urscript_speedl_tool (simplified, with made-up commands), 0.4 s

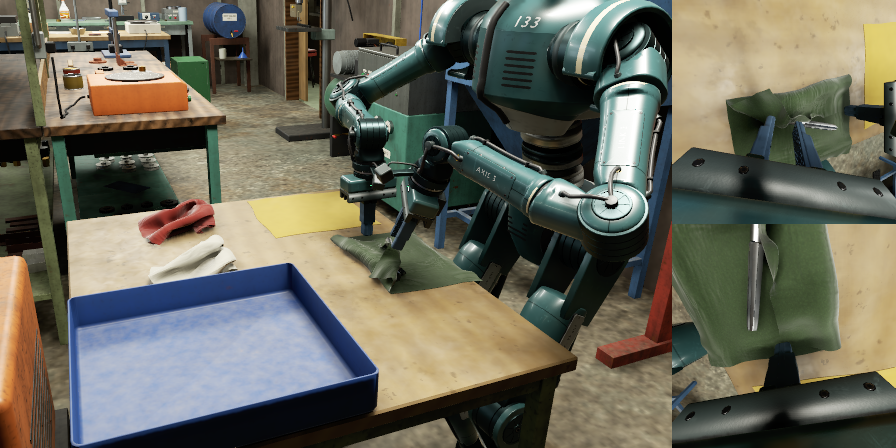R 74 494 1212, 0 100 0, -92 0 -40, 0. L 123 441 1043, -31 92 25, 1 -26 97, 26. Base. Camera 518, 1 37 93, 100 -2 0

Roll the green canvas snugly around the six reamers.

right: speedl(in_tool([0.000, 0.000, 0.000, 0.00, 0.00, 0.00]), a=5)
right: rq_move(255)
left: speedl(in_tool([0.030, -0.007, 0.002, -0.05, -0.35, 0.48]), a=5)
left: rq_move(194)
set_base([0.000, 0.000, 0.000])
